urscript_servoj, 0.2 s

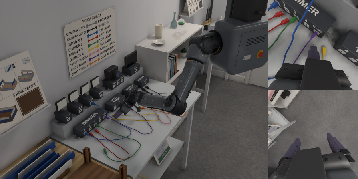R joints 83 69 -102 88 -71 -2 109, 448 -489 176, 0 0 -100, 0 -100 0, 94. L joints -21 34 6 93 6 -56 65, 375 601 33, 33 55 -77, 86 -51 0, 0. Torso joints 538. Base. Camera -1008 1194 1126, 76 -40 -51, -47 -88 0
servoj([1.4485, 1.2075, -1.7868, 1.5387, -1.2391, -0.0328, 1.9018]) # right
rq_move(0) # right
servoj([-0.3746, 0.5957, 0.1066, 1.6183, 0.1122, -0.9752, 1.1369]) # left
rq_move(255) # left
set_torso([0.538])
set_base([0.000, 0.000, 0.0000])

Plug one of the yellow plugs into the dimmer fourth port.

servoj([-0.3752, 0.5955, 0.1081, 1.6189, 0.1104, -0.9752, 1.1370]) # left
rq_move(184) # left
set_base([0.000, 0.000, -0.0003])
